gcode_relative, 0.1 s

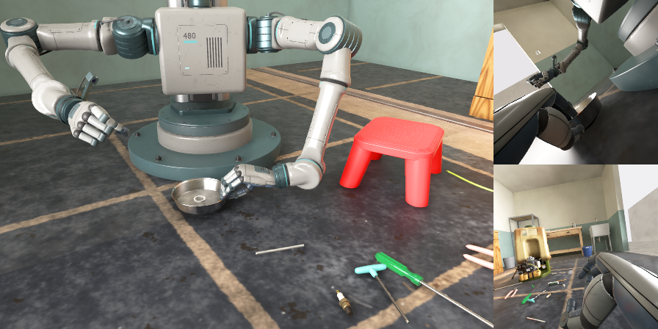R 498 -186 247, 24 83 -51, 90 1 43, 20, tips 17 20 105, 17 75 105, 6 36 87, -8 31 78, -18 33 70. L 400 29 26, -7 -68 -73, 8 73 -68, 2, tips 15 -41 121, 21 -60 122, 4 -57 122, -13 -61 120, -28 -69 108. Camera 1231 -62 505, -89 15 -42, 17 99 0

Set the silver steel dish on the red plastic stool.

T1 G91 G1 X0.0 Y0.0 Z0.0 A0.0 B0.0 C0.0 S20.3
T2 G91 G1 X0.0 Y0.0 Z0.0 A0.0 B0.0 C0.0 S0.2
T2 M100 (thumb) 0.2 -1.9 -2.8
T2 M100 (index) 0.1 1.6 -1.2
T2 M100 (middle) -0.1 0.7 -1.4
T2 M100 (ring) 0.9 1.3 -0.1
